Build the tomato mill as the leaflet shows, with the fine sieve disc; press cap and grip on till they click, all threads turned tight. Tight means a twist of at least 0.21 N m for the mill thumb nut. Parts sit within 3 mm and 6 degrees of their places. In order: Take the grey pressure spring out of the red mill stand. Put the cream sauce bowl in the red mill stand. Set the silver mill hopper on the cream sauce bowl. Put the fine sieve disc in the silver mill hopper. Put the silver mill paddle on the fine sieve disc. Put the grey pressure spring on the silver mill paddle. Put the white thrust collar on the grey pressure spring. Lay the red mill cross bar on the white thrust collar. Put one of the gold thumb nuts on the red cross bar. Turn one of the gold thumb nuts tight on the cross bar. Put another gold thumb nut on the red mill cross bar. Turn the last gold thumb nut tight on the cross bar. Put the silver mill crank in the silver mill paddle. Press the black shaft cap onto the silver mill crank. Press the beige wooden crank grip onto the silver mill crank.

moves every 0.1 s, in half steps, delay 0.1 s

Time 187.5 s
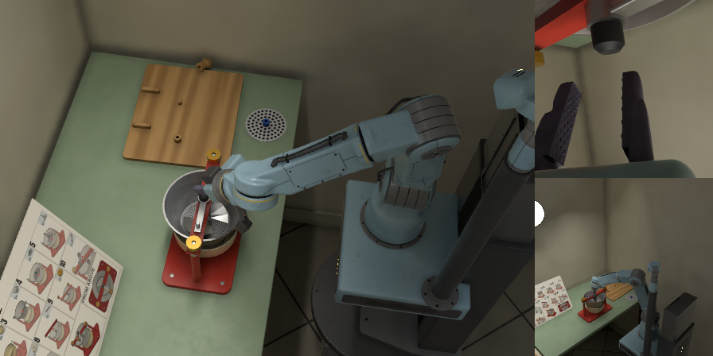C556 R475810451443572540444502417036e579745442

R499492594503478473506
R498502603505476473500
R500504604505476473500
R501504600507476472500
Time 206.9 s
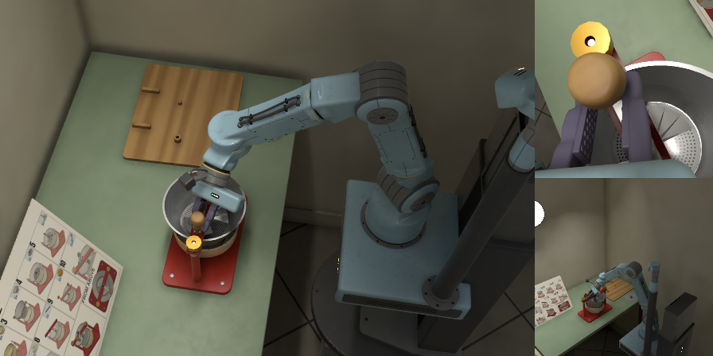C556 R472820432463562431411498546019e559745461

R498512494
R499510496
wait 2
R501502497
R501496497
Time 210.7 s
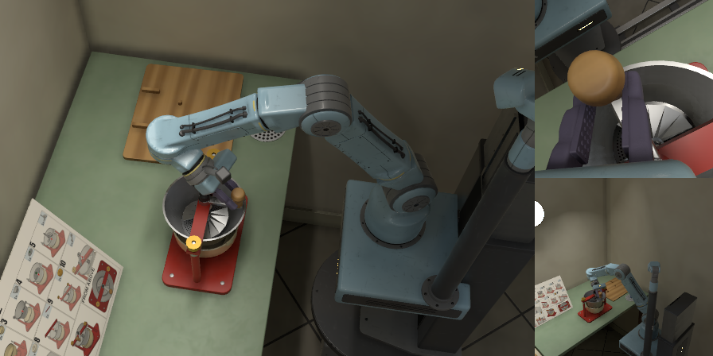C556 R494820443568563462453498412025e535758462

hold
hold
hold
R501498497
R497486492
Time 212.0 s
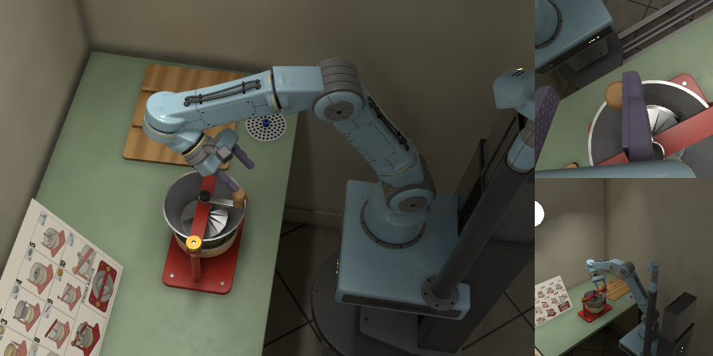C556 R496797442568563462452499412056e540754469

R511462502e510494539
R503482503
hold
hold
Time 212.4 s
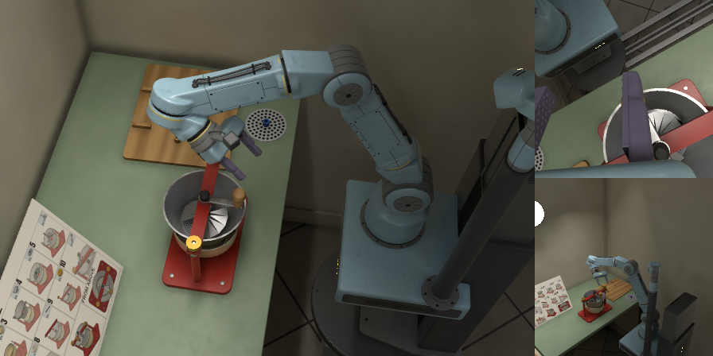C556 R498790443568563462452499412057e544751476

R499504498500508500500
R497508499502518499500e510494498
R492512501505528502500e515490501
R488518502508536504500
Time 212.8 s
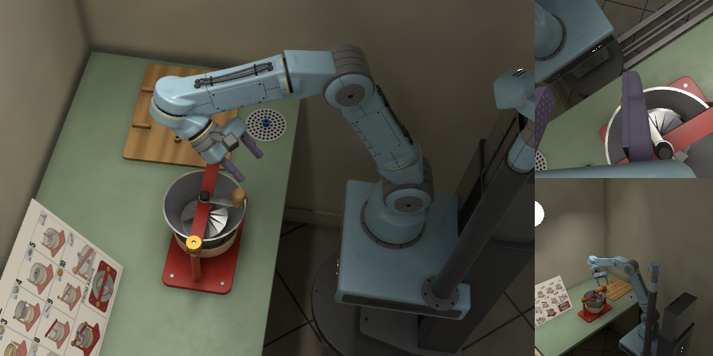C556 R498791442564563457445500417057e545751475

R487520500508544504500
R485522501508548505500
R485522506508548505500
R484522504508548505500
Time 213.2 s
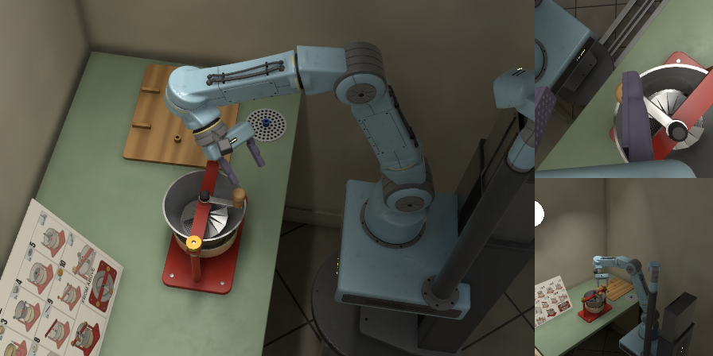C556 R495796443545568442420502440057e551748474

R482524504510550505500
R484522504510550505500
R483520506508548504500
R483522506508550504500
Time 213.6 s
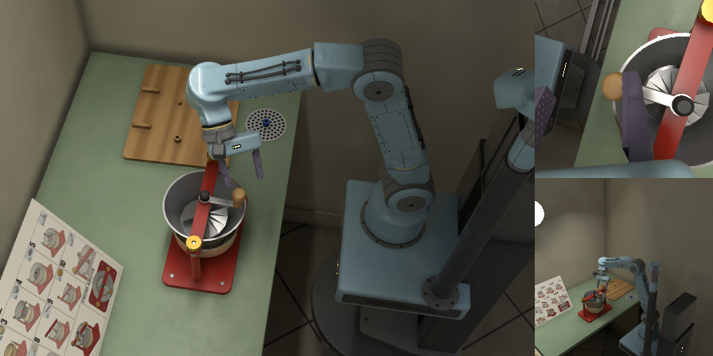C556 R491801444519573435404502474057e559744474

R485522506510548505500
R487522505510542505500
R488534507505532502500
R493544505503522501500
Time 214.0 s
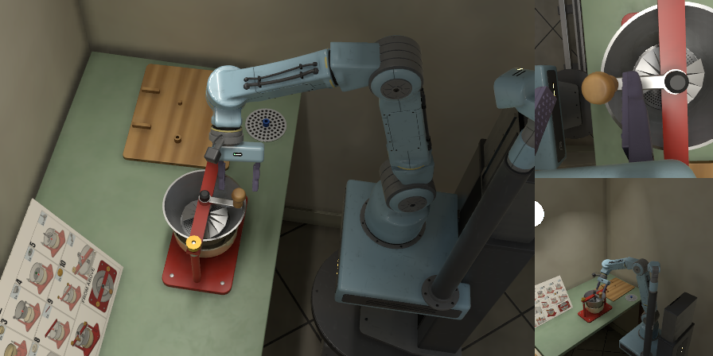C556 R488806445495578437400500507057e567742473

R496544501503512501500
R500534500
R500520500
hold
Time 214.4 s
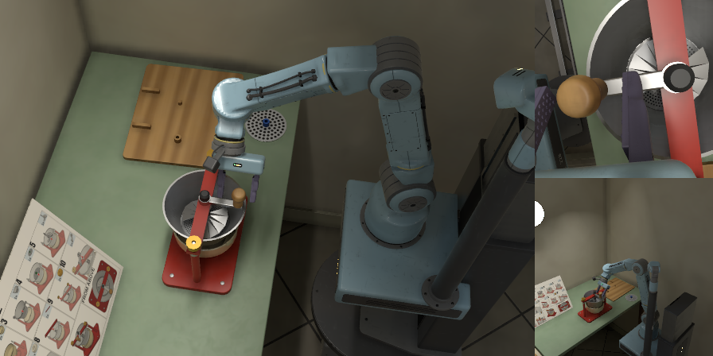C556 R487815446490578439401499515057e567742473

R500500500
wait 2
R496498500
R492500501
R492500501
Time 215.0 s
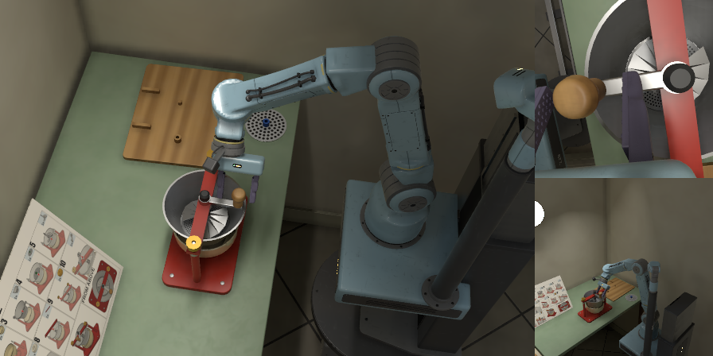C556 R487815446490578439401499515057e566742473

R494500500
R494498500
R494498502
R496498501
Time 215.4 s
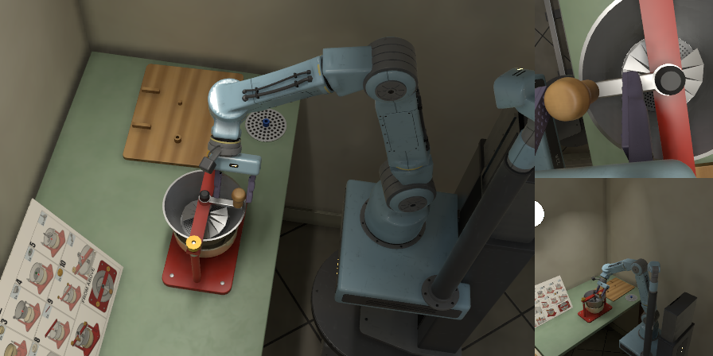C556 R485815446490578439401499515057e564742473

R496498501
hold
hold
hold
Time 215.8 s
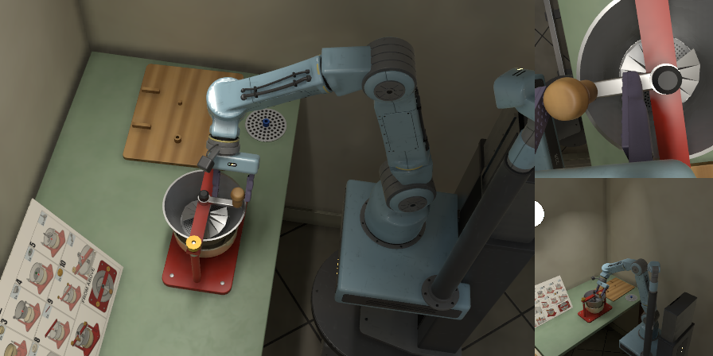C556 R484815446490578439401499515057e564743473

R502502499
hold
R502500499
R504500499
hold
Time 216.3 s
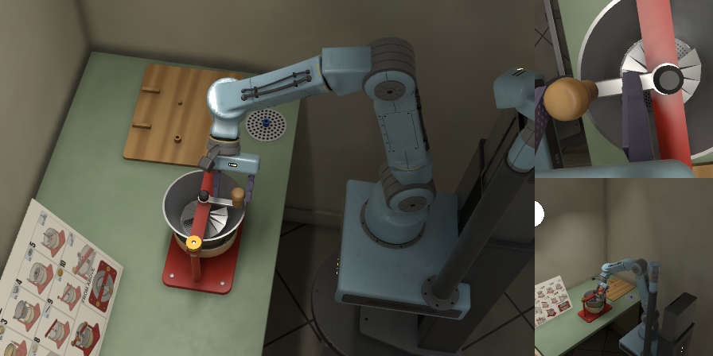C556 R485815446490578439401499515057e564743473

R506500500
R506498500
R504498500
R502500499
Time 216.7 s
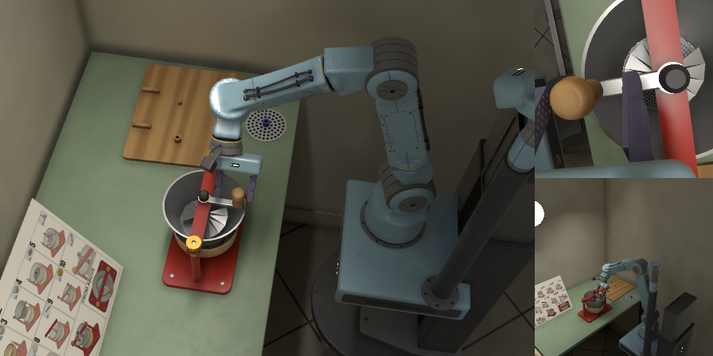C556 R486815446490578439401499515057e565742473

hold
hold
R502484499
R506464500500500500503
R508446504500500500503
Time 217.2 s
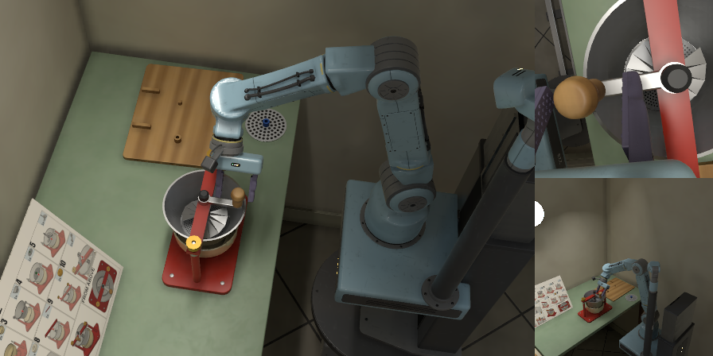C556 R486813446490578439401499515057e566742473

R507434506500500500506
R503424509
R502424512
R502440510
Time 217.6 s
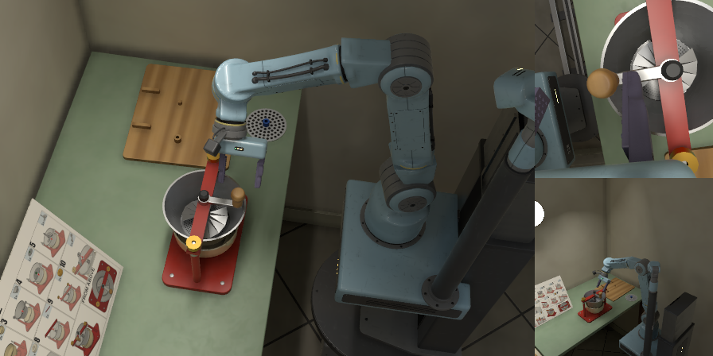C556 R488799447490578439401499515063e572741474

R502458506
R501480502
R500496500500500500503
hold
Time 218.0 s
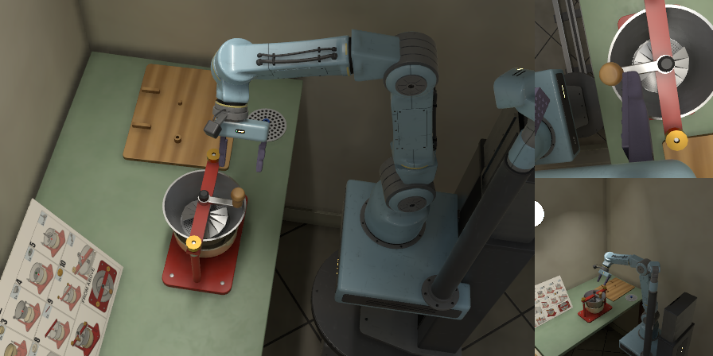C556 R488789449490578439401499515063e574740474

hold
hold
hold
hold
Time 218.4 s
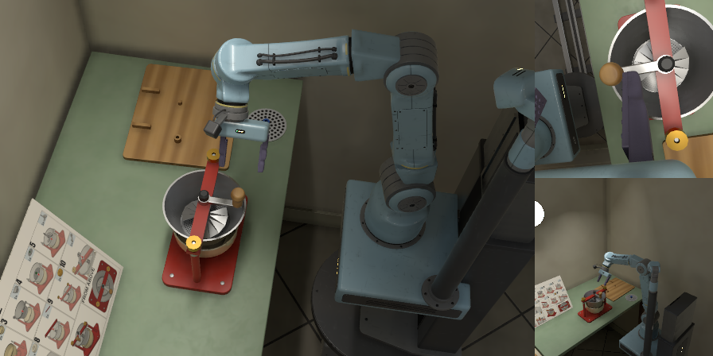C556 R488790449490578439401499515066e574740474

hold
hold
hold
hold
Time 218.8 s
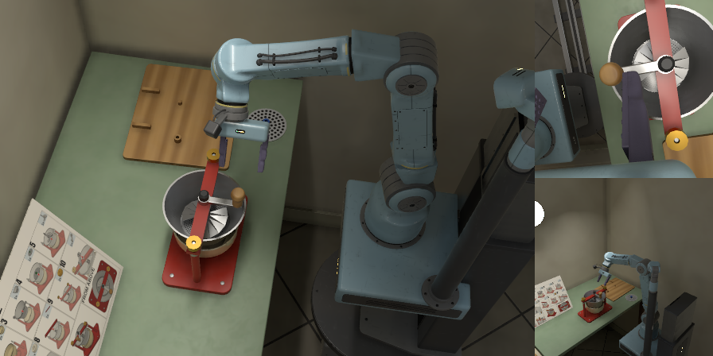C556 R488790449490578439401499515066e574740474

done
